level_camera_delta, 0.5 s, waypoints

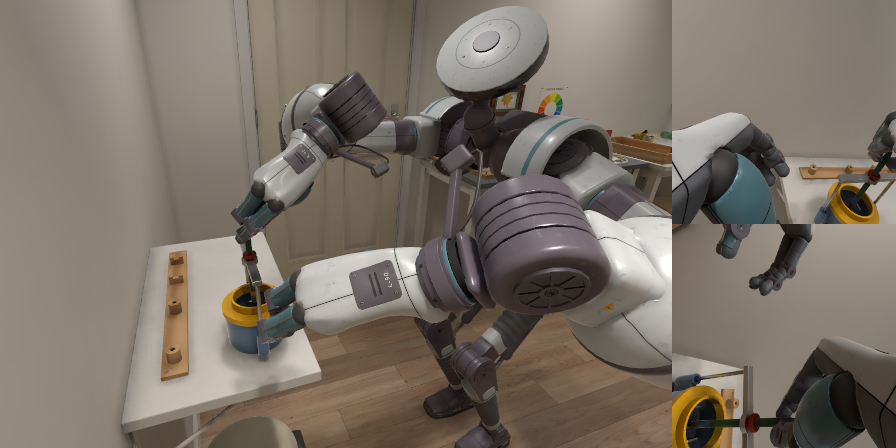R -136 264 549, -61 77 17, -36 -8 -93, 0, tips 22 46 153, 24 71 155, 9 56 78. L -21 281 377, -28 71 65, 92 0 39, 60, tips 21 -18 153, 30 -98 154, 5 -98 155. Base. Camera 1352, 0 42 91, 100 -1 0

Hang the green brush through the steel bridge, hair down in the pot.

R500503500500500500500t500499500i500501500m500499501 L500500500500500500501t500500500i500501500m500500500
